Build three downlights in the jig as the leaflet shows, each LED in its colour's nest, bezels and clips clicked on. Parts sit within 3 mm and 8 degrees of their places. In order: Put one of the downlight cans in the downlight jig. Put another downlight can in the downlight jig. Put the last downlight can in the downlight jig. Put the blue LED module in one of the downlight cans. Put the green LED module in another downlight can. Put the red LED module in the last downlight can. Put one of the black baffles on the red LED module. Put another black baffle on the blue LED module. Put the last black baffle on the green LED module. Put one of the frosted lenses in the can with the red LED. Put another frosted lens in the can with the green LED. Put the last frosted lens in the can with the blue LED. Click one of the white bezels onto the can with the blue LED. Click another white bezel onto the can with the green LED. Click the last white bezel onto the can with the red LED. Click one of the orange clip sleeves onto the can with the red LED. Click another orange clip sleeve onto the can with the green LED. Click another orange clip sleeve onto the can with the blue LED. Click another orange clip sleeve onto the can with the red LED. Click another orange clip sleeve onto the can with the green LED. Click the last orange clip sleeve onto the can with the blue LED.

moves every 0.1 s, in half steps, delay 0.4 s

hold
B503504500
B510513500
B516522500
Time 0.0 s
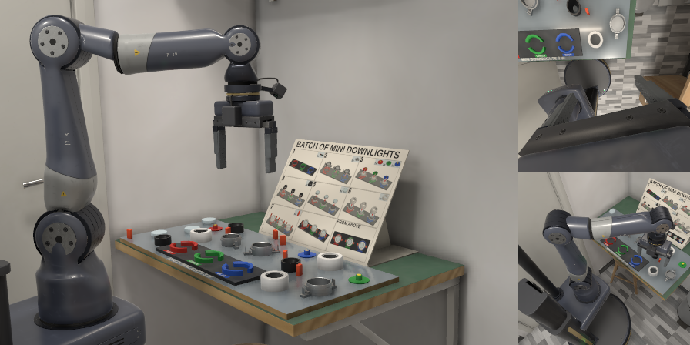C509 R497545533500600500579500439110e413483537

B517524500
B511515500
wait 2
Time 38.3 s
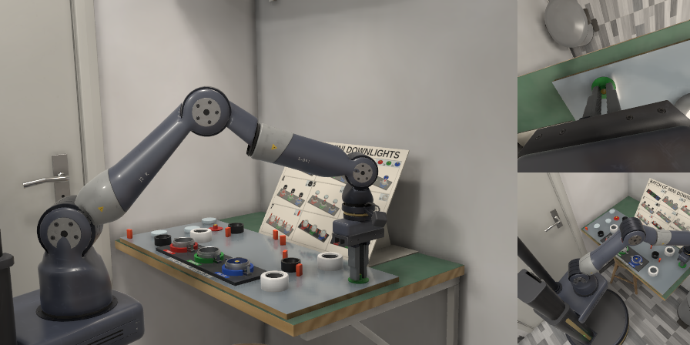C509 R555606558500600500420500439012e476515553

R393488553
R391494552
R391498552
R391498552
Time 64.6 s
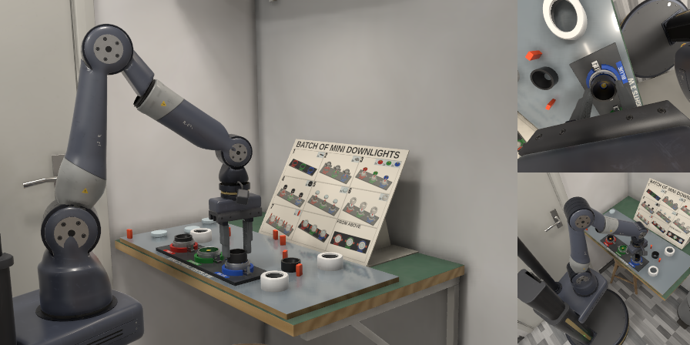C509 R490601575500600500414500449043e430487555

hold
R500500500
hold
R500500500500500500514
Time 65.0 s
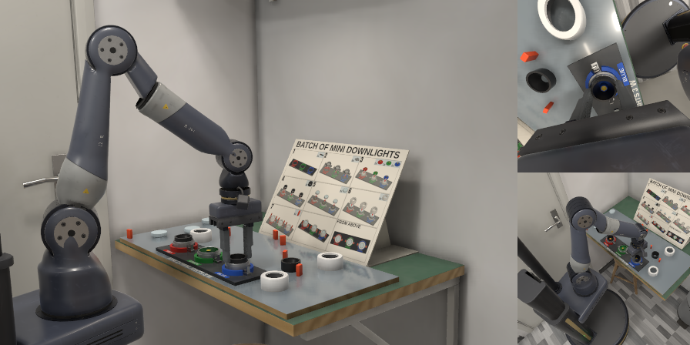C509 R490603575500600500414500449043e431487555

hold
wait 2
R500496500
R506480501
R519462503500500500505
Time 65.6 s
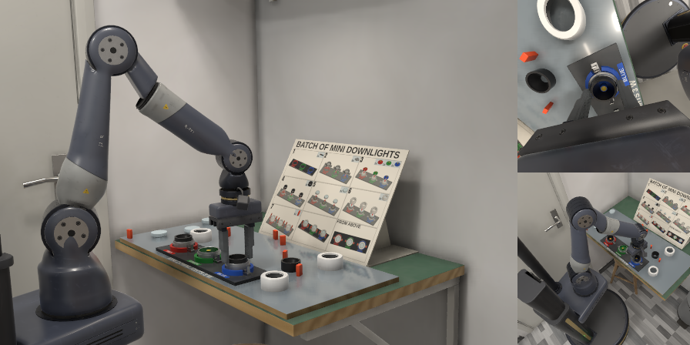C509 R490603575500600500414500449057e431487555

R554466509
R590478515
R613496519
R613506519
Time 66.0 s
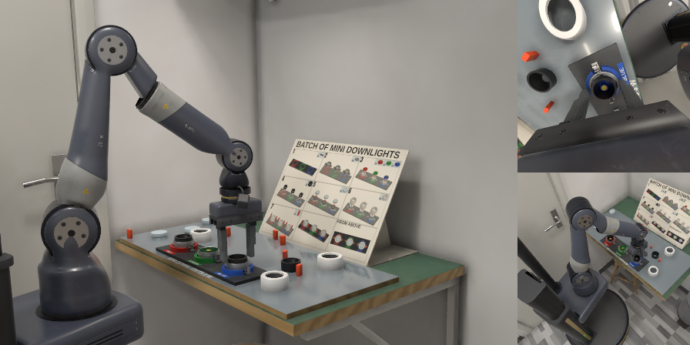C509 R491600575500600500414500449058e430487555

R584522514
R548528508
R521520503
hold
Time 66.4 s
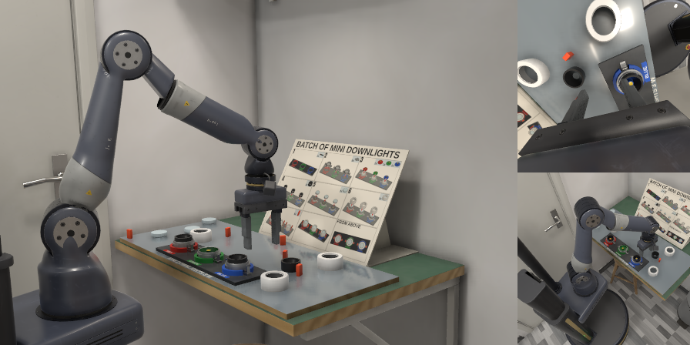C509 R511596579500600500414500449062e446493559

hold
hold
hold
hold
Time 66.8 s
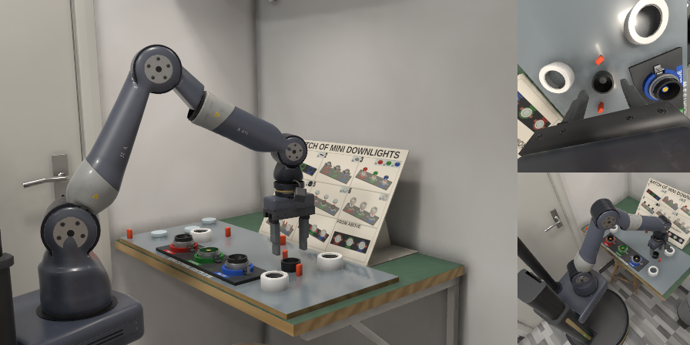C509 R521601580500600500414500449062e453497561

hold
R498498499
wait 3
R500514500
R500528500
R500532500
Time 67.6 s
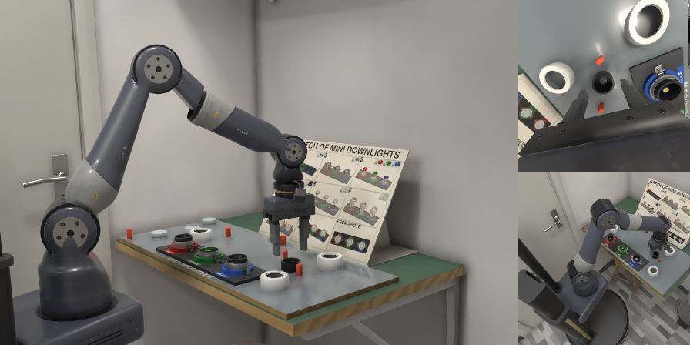C509 R520601580500600500414500449062e452496560

R498526499
R498514499
R498504499
hold
R498500499500500500460
